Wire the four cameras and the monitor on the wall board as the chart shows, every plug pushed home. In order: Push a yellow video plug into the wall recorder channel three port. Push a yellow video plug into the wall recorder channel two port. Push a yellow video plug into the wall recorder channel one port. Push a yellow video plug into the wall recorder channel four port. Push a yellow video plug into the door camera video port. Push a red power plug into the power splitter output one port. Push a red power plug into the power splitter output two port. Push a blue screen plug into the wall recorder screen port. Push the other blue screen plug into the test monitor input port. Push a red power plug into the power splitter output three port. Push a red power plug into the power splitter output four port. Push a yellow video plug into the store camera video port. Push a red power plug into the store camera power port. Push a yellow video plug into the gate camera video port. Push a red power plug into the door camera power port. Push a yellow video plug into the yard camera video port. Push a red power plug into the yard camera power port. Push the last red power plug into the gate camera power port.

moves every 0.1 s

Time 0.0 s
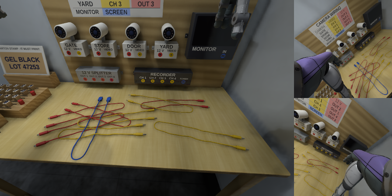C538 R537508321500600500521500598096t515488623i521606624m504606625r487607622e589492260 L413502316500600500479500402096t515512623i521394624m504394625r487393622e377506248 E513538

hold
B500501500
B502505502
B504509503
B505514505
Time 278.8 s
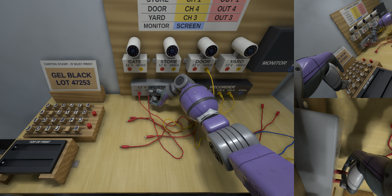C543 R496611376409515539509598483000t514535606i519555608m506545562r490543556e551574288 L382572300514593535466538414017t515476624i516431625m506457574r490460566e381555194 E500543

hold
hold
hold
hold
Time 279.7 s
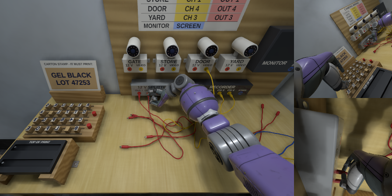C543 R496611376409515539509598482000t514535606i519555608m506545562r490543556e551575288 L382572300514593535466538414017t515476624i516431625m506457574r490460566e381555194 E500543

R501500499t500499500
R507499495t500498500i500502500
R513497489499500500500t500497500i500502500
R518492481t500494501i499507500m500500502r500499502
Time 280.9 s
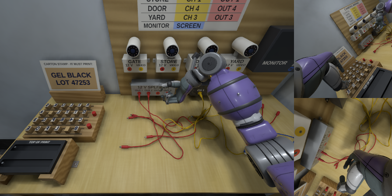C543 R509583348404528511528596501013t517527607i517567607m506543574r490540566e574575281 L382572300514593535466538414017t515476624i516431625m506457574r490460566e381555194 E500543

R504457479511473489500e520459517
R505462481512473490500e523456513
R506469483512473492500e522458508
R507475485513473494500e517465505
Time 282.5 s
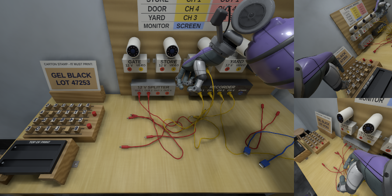C543 R525560324472579446464543582013t517527607i517567607m506543574r490540566e594548282 L382572300514593535466538414017t515476624i516431625m506457574r490460566e381555194 E500543

R510512489513473501500
R510523489512472503500
R509533489512472505500
R507546490510474506500
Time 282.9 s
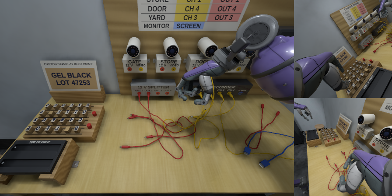C543 R531570318491590457427524564013t517527607i517567607m506543574r490540566e598555276 L382572300514593535466538414017t515476624i516431625m506457574r490460566e381555194 E500543

R506556491508476508500
R505560492506477508500
R505562492505478508500
R504561493505479508500
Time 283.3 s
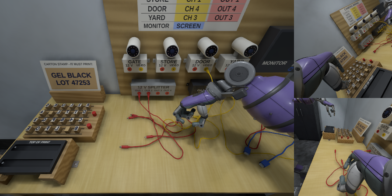C543 R533595315494593463407509537013t517527607i517567607m506543574r490540566e600566267 L382572300514593535466538414017t515476624i516431625m506457574r490460566e381555194 E500543

R504556494504482507500
R502543496503489505500
R500527498502496502500
R500514499
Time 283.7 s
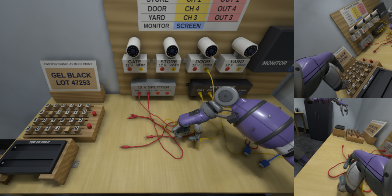C543 R534615313493594466402500520013t517527607i517567607m506543574r490540566e597574264 L382572300513593535466538414017t515476624i516431625m506457574r490460566e381555194 E500543

R500505500
hold
hold
R500500500
hold
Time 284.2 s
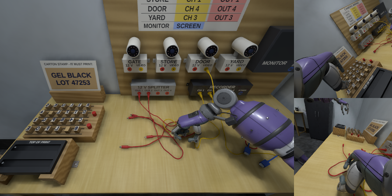C543 R534616313493594466402500520013t517527607i517567607m506543574r490540566e597574263 L382572300514593535466538414017t515476624i516431625m506457574r490460566e381555194 E500543

R500501499500499500500
R497507495
R495514491
R494518490
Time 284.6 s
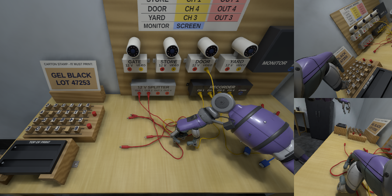C543 R533620311493594466402500519013t517527607i517567607m506543574r490540566e597575262 L382572300514593535466538414017t515476624i516431625m506457574r490460566e381555194 E500543

R495518491
R497515493
R499513494500499500500
R499512495
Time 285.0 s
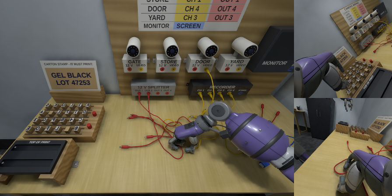C543 R532627308494594466402500518013t517527607i517567607m506543574r490540566e596578260 L382572300514593535466538414017t515476624i516431625m506457574r490460566e381555194 E500543

R499510497
R500506498
hold
hold
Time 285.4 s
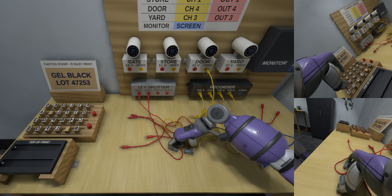C543 R532629307494594466402500519013t517527606i517567607m506543574r490540566e596579259 L382572300513593535466538414017t515476624i516431625m506457574r490460566e381555194 E500543

hold
hold
Rt501502500i500498500
Rt500505500i500495500
hold
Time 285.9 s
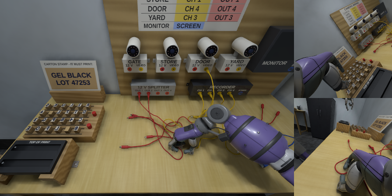C543 R532629307494594466402500518009t517530606i518564608m506543574r490540566e596579259 L382572300514593535466538414017t515476624i516431625m506457574r490460566e381555194 E500543

Ri500495500
Ri500495500
hold
Rt500502500i500495500
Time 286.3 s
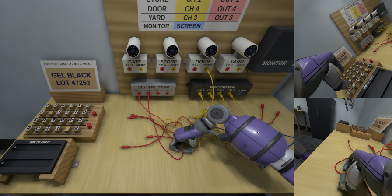C543 R532629307494594466402500519004t517532606i518559608m506543574r490540566e596579259 L382572300514593535466538414017t515476624i516431625m506457574r490460566e381555194 E500543

Rt500503500i500495500
hold
Rt500503500i500495500
Rt500503500i500495500
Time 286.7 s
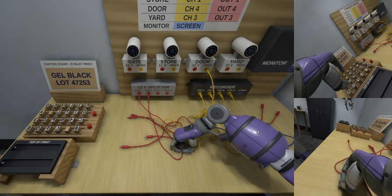C543 R532629307494594466402500519000t517536606i519554608m506543574r490540566e596579259 L382572300514593535466538414017t515476624i516431625m506457574r490460566e381555194 E500543

hold
Rt500503500i501495499
Rt500503500
Rt500504500
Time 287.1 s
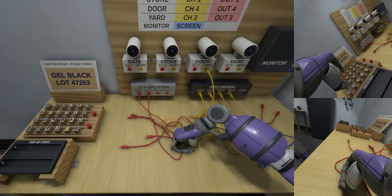C543 R532629307494594466402500519000t518537607i519551609m506543574r490540566e596579259 L382572300513593535466538414017t515476624i516431625m506457574r490460566e381555194 E500543

Rt500499500i500499499
Rt500505497i501494496m500500499r500500499
Rt501510494i502489493m500500497r500500497
Rt502515492i503486490
Rm500500497r500500497
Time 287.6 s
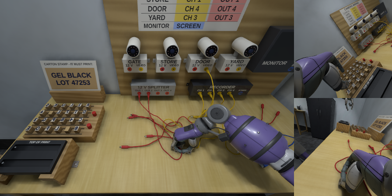C543 R532629307494594466402500519000t518538606i519550608m506543572r490540563e596579259 L382572300514593535466538414017t515476624i516431625m506457574r490460566e381555194 E500543

Rm500500497r500500497
Rm500500497
Rm500500497r500500497
Rm500500497r500501497
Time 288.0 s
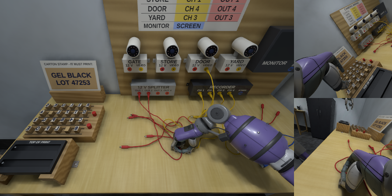C543 R532629307494594466402500518000t518538606i519550608m506543568r490540560e596579259 L382572300514593535466538414017t515476624i516431625m506457574r490460566e381555194 E500543

Rm500500497
R500500500m500500497r500501498
R500498500m500500497r500501498
R500495500m500501498
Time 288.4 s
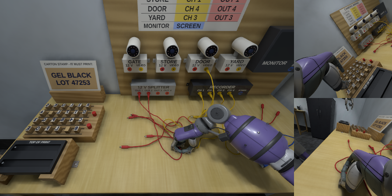C543 R532628307494594466402500518000t518538606i519551608m506544565r490542557e596579259 L382572300514593535466538414017t515476624i516431625m506457574r490460566e381555194 E500543

R500493500t501513493i503488491m500501498r500501499
R500493500t501509495i502491494r500501499
R500493501t501507496i502493495m500501499
hold
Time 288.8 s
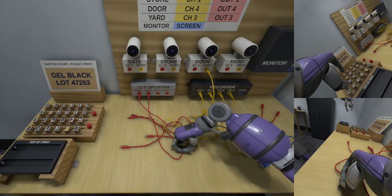C543 R532625307494594466402500518000t518538606i519551608m506545563r490543556e596578259 L382572300514593535466538414017t515476624i516431625m506457574r490460566e381555194 E500543

hold
R499500500
hold
hold
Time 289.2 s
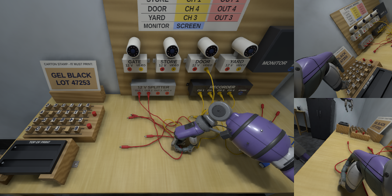C543 R532625307494594466402500518000t518538606i519551608m506545562r490543556e596578259 L382572300514593535466538414017t515476624i516431625m506457574r490460566e381555194 E500543

hold
R500491494500501499500
R501483487499502499500
R501477483498502499500
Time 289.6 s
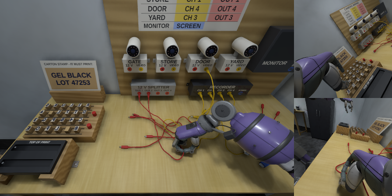C543 R532620303494594466402501520000t518538606i519551608m506545562r490543556e599576258 L382572300514593535466538414017t515476624i516431625m506457574r490460566e381555194 E500543

R501474481498502498500t501509495i502491494
R501473482498502498500t501510495i502490493
R501471483497502499500t501511494i502489492
R500470486497502499500t501513493i503488491
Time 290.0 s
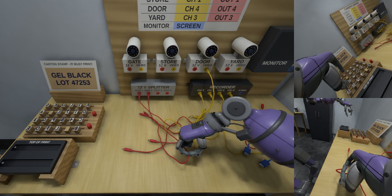C543 R532608296495593463403505523000t518538607i520551608m506545562r490543556e604571254 L382572300514593535466538414017t515476624i516431625m506457574r490460566e381555194 E500543

R499469490497502499500t502514492i503487490
R498467493498502499500i503486489
R498467495498502499500
R498468496497501499500
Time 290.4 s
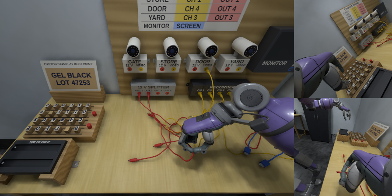C543 R532593293496592460404507526000t518538606i519551608m506545562r490543556e607567256 L382572300514593535466538414017t515476624i516431625m506457574r490460566e381555194 E500543

R498467497497501499500t501513493i503488491
R498467497498501500500t501511494i502489492
R498466497498501500500t501513493i503488491
R498467497498501499500t501514492i503486490
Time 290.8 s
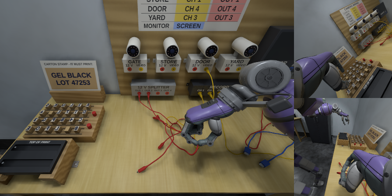C543 R531579291496590458404509527000t518538607i519551608m506545562r490543556e607562261 L382572300513593535466538414017t515476624i516431625m506457574r490460566e381555194 E500543

R498469497498502499500t502515491i503486489
R498472497498501500500
R499478498498501500500
R499488499
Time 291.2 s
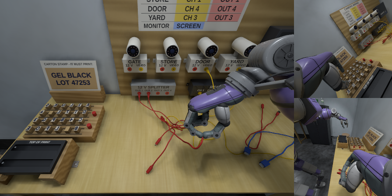C543 R530568290496590456405510529000t518538607i519551609m506545562r490543556e606558265 L382572300513593535466538414017t515476624i516431625m506457574r490460566e381555194 E500543

hold
hold
hold
hold
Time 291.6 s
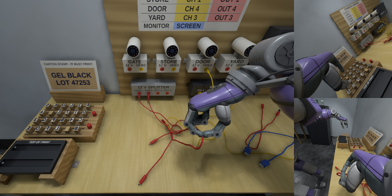C543 R530568290496589455405510529000t518538607i519551609m506545562r490543556e605558266 L382572300513593535466538414017t515476624i516431625m506457574r490460566e381555194 E500543

hold
hold
R500491502499500500500
R499481504498500499500
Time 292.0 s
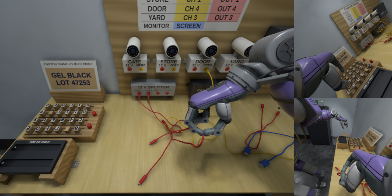C543 R530565290496589454405511529000t518538607i519551609m506545562r490543556e605558267 L382572300513593535466538414017t515476624i516431625m506457574r490460566e381555194 E500543

R498476506
R497474506498500499500
R498473506498500499500
R498473506498500499500
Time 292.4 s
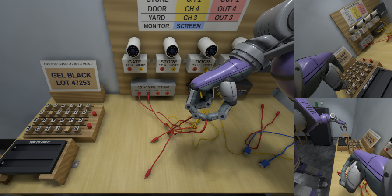C543 R529554293498588452405513529000t518538607i519551609m506545562r490543556e601553274 L382572300513593535466538414017t515476624i516431625m506457574r490460566e381555194 E500543

R498473507498500499500
R497473507498500499500e492482515
R497473506498500499500e495478512
R498474505498501499500e496476510
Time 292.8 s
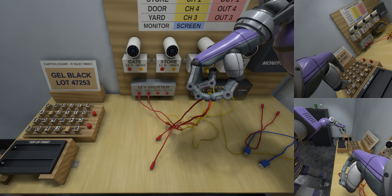C543 R528542296499586449405516528000t518538607i519551609m506545562r490543556e598545280 L382572300513593535466538414017t515476624i516431625m506457574r490460566e381555194 E500543

R499477505498501499500e495480509
R499481505498500499500e496483507
R499489503e499488503
hold
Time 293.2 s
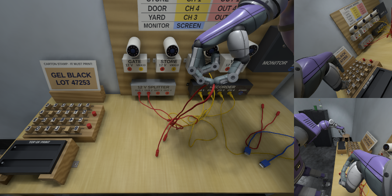C543 R528535297500585448406518528000t518538607i519551609m506545562r490543556e596537283 L382572300514593535466538414017t515476624i516431625m506457574r490460566e381555194 E500543

hold
hold
hold
hold
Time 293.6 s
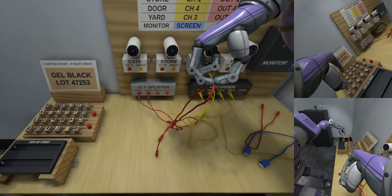C543 R528535297500585448406517528000t518538607i519551609m506545562r490543556e596537283 L382572300513593535466538414017t515476624i516431625m506457574r490460566e381555194 E500543

hold
hold
hold
hold
